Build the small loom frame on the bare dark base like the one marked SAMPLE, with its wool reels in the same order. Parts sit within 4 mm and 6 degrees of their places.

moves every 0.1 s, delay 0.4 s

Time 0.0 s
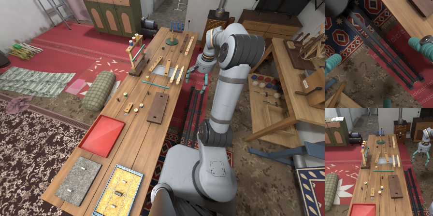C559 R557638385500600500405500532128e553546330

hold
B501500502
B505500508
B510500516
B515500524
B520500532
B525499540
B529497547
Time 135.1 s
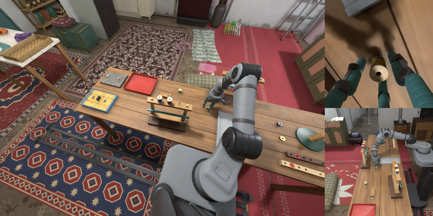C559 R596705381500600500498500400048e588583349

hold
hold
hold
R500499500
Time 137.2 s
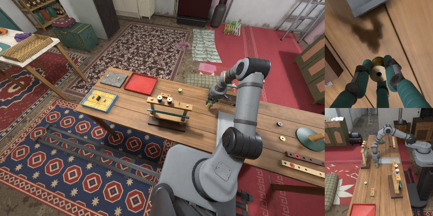C559 R595692381500600500497500400027e586573344

R465462489499503501500
R466463487499505501500e482477476
R466463486499506500500e483479475
R466463484499506501500
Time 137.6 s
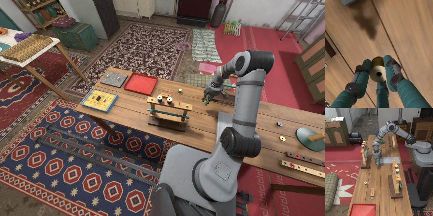C559 R583679379501600501497501400027e577562339

R467463484499506501500
R467464483499507501500
R467464482499507500500
R467464480499507500500
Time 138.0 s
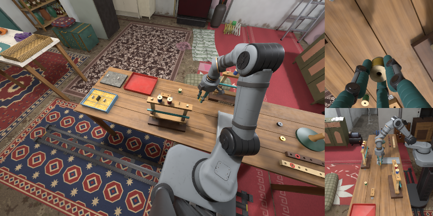C559 R568662374501600501490501400027e569550328

R467465479499507500500
R466466479498508501500
R466467478498508501500
R466469477499509500500
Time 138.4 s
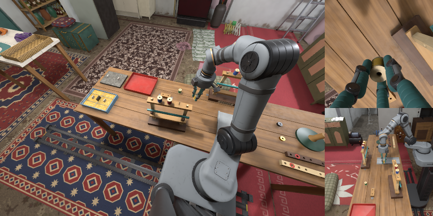C559 R553647367500600501481501402027e562542316

R466473475499511500500
R467480476499512501500
R474492483499512501500
R484503490499509500500
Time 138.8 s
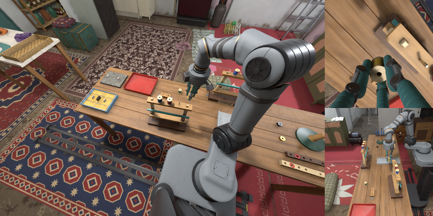C559 R539632358499600500470500405027e558537305

R492505496499505500500
hold
R500500500500500501500
hold
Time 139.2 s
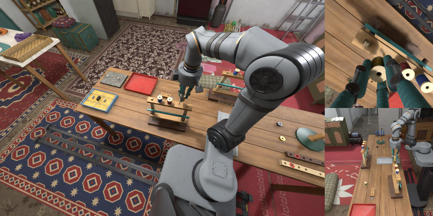C559 R526623348499600500454500411027e555536298

hold
R500505500
R500509500
R500511500
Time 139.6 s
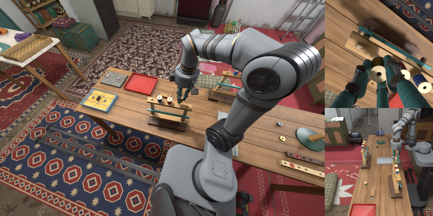C559 R524624347499600500450499413027e554536298

R500511500
R500512501
R500513501
R501514500
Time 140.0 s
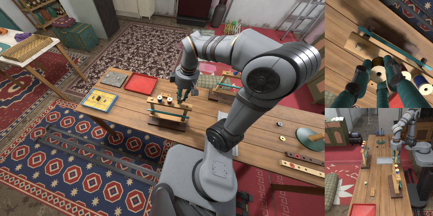C559 R524626347499600500450499413027e554536299

R500513500
R500508500
hold
hold
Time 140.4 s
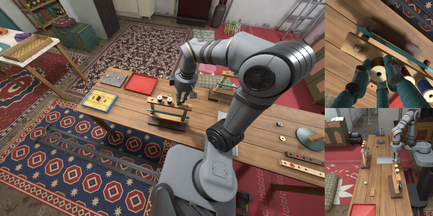C559 R524632347499600499450499413027e553536301

hold
R500501500500500500515
hold
hold
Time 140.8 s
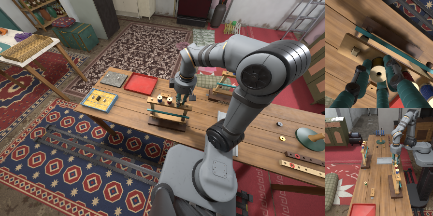C559 R524635347499600500450499413027e552536302

hold
R500499500
R500491500
R500480500500500500533
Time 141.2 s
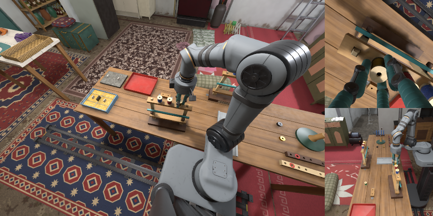C559 R524635347499600500450499413033e552536302

R501469497
R502462492
R503459485
R503458480
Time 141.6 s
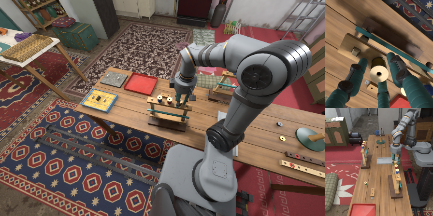C559 R524634347499600500450499413042e552536301

R503465480
R502475485
R501486492
R500495497
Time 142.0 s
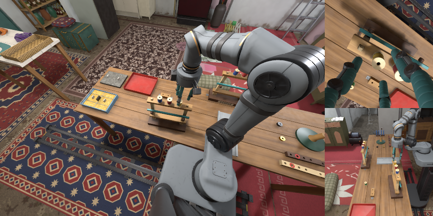C559 R524619344499600500450500413066e556535294

hold
hold
hold
hold
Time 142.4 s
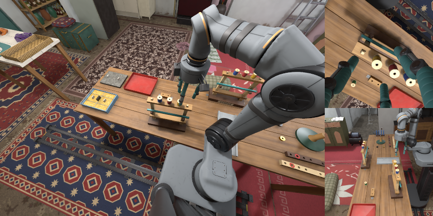C559 R525607338499600500450500413075e559535288

hold
hold
hold
hold
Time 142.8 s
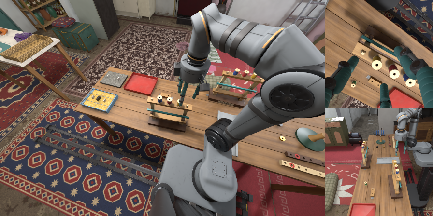C559 R525607337499600500450499413075e559535289

hold
hold
hold
hold
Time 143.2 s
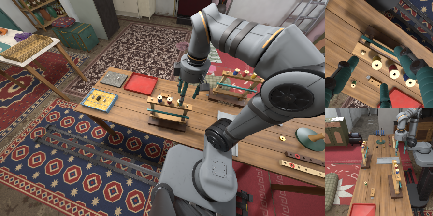C559 R525607337499600500450499413075e559535289

hold
hold
hold
hold
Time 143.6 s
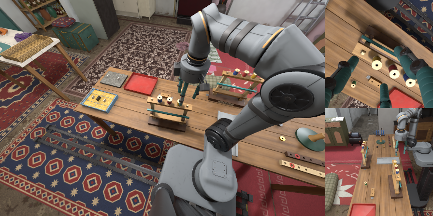C559 R525607337499600500450499413075e559535289

done
